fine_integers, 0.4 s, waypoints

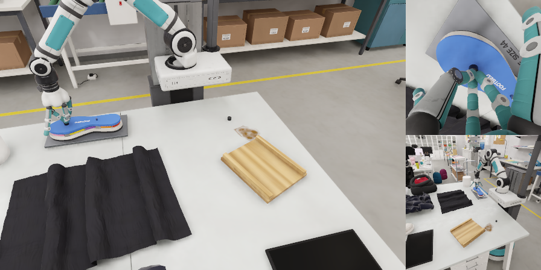R 140 -537 93, 0 -1 -100, 24 97 -1, 0, tips 0 -4 145, 101 -33 138, 7 7 150, -6 6 149, -101 -33 140. Base. Camera 1130 -211 765, -72 22 -66, 28 96 2
13985,-53669,9289,3795,31158,-92,0,0,-427,14535,10093,-3302,13826,672,651,14960,-631,642,14937,-10053,-3254,13950,0,0,0

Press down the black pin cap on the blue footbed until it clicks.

13932,-53464,7528,3794,31164,-46,0,0,60,14309,10493,-3402,13626,-40,-71,14455,68,-79,14442,-10853,-3554,13350,-10,-4,0
